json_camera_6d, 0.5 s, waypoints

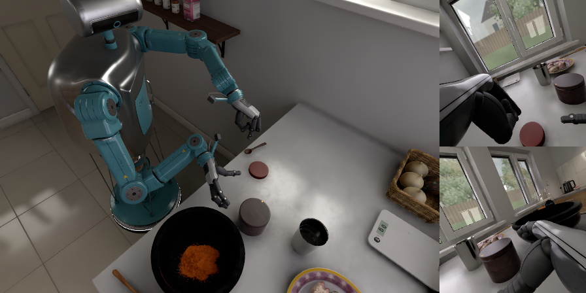R 53 146 801, 85 53 4, -32 55 -77, 96, tips 15 -31 112, 21 123 113, 4 125 114. L 106 -37 844, 6 92 39, -86 -15 50, 0, tips 21 -45 81, 17 -48 124, 6 -44 74. Camera 773, 5 -66 -75
{"right": {"position": [0.053, 0.146, 0.801], "rotation": [0.430, -0.642, -0.635, -0.315, 0.552, -0.772], "gripper": 0.096, "thumb": [0.015, -0.031, 0.112], "index": [0.021, 0.123, 0.113], "middle": [0.004, 0.125, 0.114]}, "left": {"position": [0.106, -0.037, 0.844], "rotation": [-0.514, 0.361, -0.778, -0.856, -0.149, 0.496], "gripper": 0.000, "thumb": [0.021, -0.045, 0.081], "index": [0.017, -0.048, 0.124], "middle": [0.006, -0.044, 0.074]}}

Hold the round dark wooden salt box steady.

{"right": {"position": [0.042, 0.183, 0.824], "rotation": [0.267, -0.547, -0.794, -0.538, 0.599, -0.593], "gripper": 0.096, "thumb": [0.015, -0.030, 0.112], "index": [0.021, 0.123, 0.113], "middle": [0.004, 0.125, 0.114]}, "left": {"position": [0.115, 0.001, 0.856], "rotation": [-0.518, 0.347, -0.782, -0.853, -0.133, 0.505], "gripper": 0.000, "thumb": [0.021, -0.045, 0.081], "index": [0.017, -0.048, 0.124], "middle": [0.006, -0.044, 0.074]}}
